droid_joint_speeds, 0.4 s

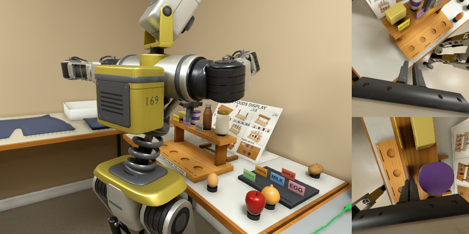R joints 100 -9 -107 72 -76 66 8, 427 144 194, 6 15 -99, 94 -33 1, 1. L joints 92 95 -88 108 -65 79 -58, 363 382 264, 16 -44 -88, -94 -35 0, 12. Torso joints 451. Base. Camera -452 -463 462, 77 60 -24, 62 -78 3

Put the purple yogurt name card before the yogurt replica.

[-0.02, 0.18, -0.02, 0.26, -0.14, -0.26, 0.11, 1.00, 0.00, 0.00, 0.00, 0.00, 0.00, 0.00, 0.00, 0.89, 0.000, 0.000, 0.000, 0.000]
